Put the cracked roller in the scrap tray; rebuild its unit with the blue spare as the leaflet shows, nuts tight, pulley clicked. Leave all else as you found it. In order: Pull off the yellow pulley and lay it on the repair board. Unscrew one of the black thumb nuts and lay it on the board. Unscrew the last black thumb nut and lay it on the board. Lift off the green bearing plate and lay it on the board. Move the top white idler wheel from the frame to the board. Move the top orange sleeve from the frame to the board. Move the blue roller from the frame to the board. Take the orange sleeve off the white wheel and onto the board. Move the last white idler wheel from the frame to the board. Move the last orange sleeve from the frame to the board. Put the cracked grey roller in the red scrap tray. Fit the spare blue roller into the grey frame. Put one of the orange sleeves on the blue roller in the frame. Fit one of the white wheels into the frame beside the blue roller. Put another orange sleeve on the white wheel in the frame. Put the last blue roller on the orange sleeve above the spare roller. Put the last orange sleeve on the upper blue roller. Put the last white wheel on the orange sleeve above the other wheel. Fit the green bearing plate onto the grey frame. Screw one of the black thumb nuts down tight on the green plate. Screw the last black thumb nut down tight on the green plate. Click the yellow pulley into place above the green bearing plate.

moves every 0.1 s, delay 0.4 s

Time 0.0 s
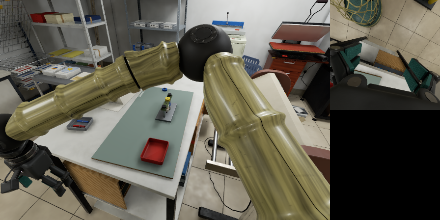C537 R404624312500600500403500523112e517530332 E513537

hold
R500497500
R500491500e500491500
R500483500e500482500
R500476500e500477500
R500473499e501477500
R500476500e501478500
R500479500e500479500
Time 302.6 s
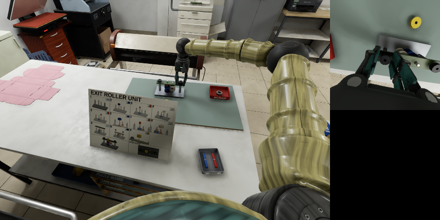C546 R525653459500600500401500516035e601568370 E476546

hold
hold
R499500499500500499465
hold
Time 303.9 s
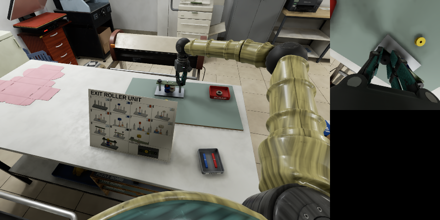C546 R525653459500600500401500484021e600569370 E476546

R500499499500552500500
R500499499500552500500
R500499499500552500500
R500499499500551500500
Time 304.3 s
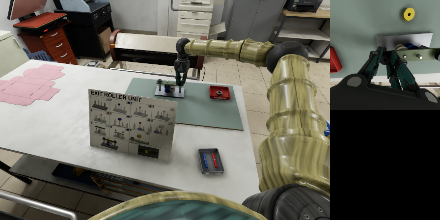C546 R525653459500600500418500558021e600568370 E476546

R500499499500551500500e500499500
R500499499500552500500
R500499498500552500500
R500499498500552499500
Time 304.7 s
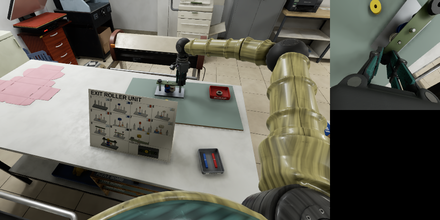C546 R525653459500600500484500599021e600567370 E476546

R500499498500552499500
R500499498500551500500
R500499498500551500500e500498500
R500500498500552499500
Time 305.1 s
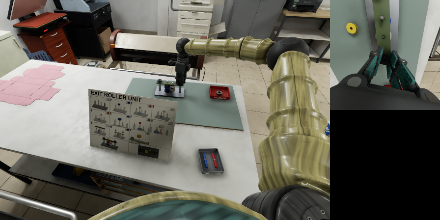C546 R525653459500600500558500581021e600565370 E476546

R500500498500552499500
R500500498500551500500
R500500498500551500500
R500500498500552500500e500499500
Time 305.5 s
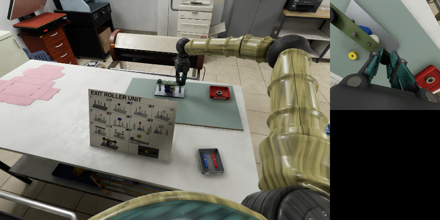C546 R525654459500600500599500517021e599564370 E476546

R499500498500552500500
R499500498500552500500
R499500498500552500500
R499500498500551500500
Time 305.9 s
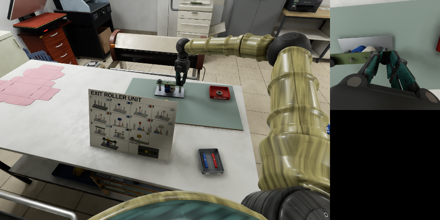C546 R525654460500600501582500442021e598561370 E476546

R499500498500551500500
R499500498500540500500
R499500499500519500500
hold
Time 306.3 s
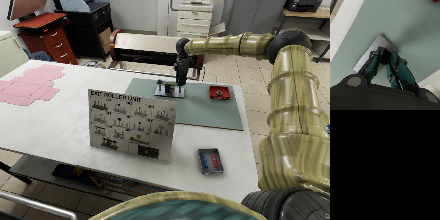C546 R525654459500600501516501401021e597560370 E476546

hold
hold
hold
R499500499500500500513
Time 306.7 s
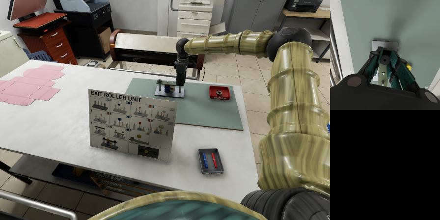C546 R525654459500600501462501408021e596558370 E476546

hold
hold
hold
R500499499500489500500
R500499499500468500500
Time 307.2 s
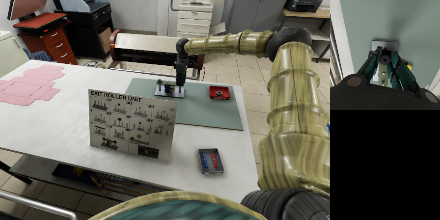C546 R525654459500600500462501408033e596558370 E476546

R499499499500453500500e503507500
R499499500500449500500
R500499500500448500500
R499499499500448500500
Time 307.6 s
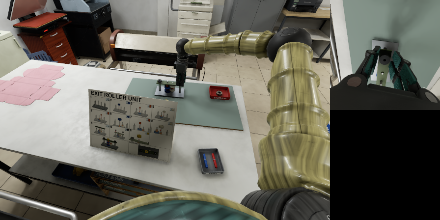C546 R525654459500600500474500403035e597558370 E476546

R499499499500449500500
R500499500500449500500
R500499500500448500500e502506500
R499499499500448500500
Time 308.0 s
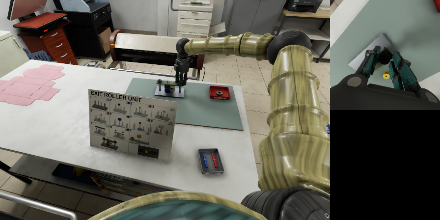C546 R525654459500600500550500413035e598560370 E476546

R499500499500449500500
R499499499500449500500
R500499499500448500500
R500499500500448500500e503506499
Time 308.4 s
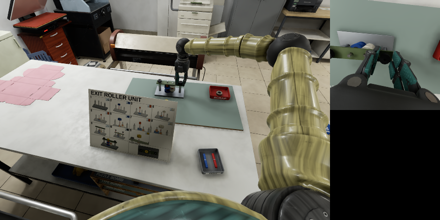C546 R525654459500600500596500474035e598562370 E476546

R500499500500449500500
R499500500500449500500
R498500499500448500500
R499499499500448500500
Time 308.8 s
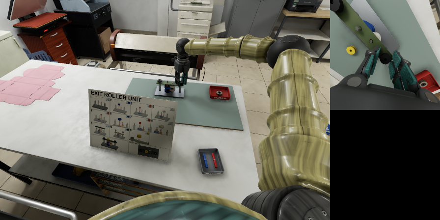C546 R525653459500600500587500550035e599564370 E476546

R499499499500449500500
R500499499500449500500
R500499500500448500500e502507500
R499499500500448500500
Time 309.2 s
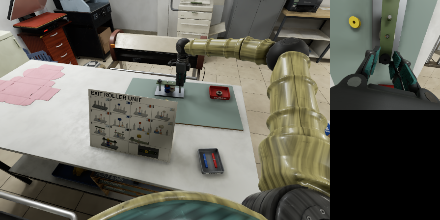C546 R525654459500600500526500596035e600566370 E476546

R499500499500449500500
R499499499500449500500
R500499499500448500500
R500499500500448500500
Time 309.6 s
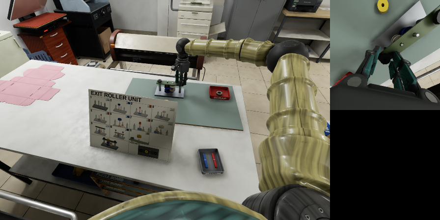C546 R525654459500600500450500587035e600568370 E476546

R500499500500449500500
R499499499500449500500
R499500499500460500500
R499499499500481500500e501505500
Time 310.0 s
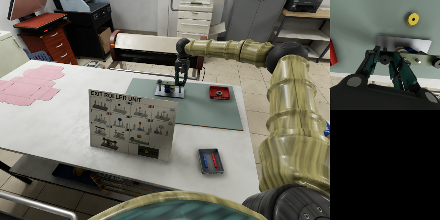C546 R525654459500600500404500526035e601569370 E476546

hold
hold
hold
R499499500500500500465
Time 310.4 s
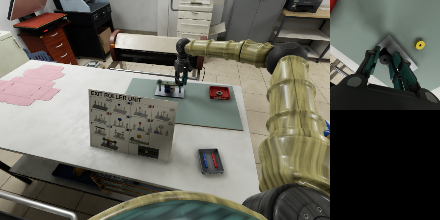C546 R525654459500600500407500463035e601570370 E476546

hold
hold
hold
R500500499501512500500
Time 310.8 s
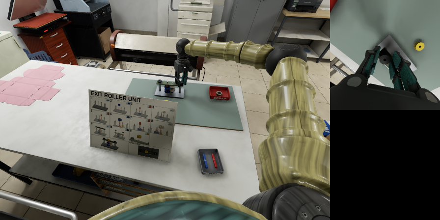C546 R525654459500600500407500462034e601571370 E476546

R500500499501533500500
R500500499500547500500
R499500499500551500500
R499500499500551500500
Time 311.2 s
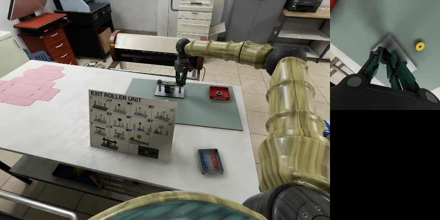C546 R525654459500600500407500464021e601571370 E476546

R499500499500552500500
R500500499500552500500
R500500499500551500500e500501500
R500500499500551500500
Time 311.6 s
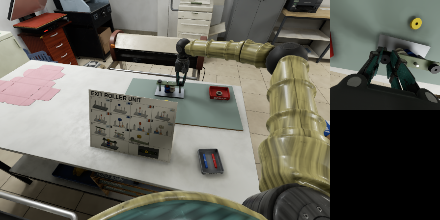C546 R525654459500600500405500532021e601570370 E476546

R500500499500552500500
R499500499500552500500
R499500499500552500500
R499500499500551500500
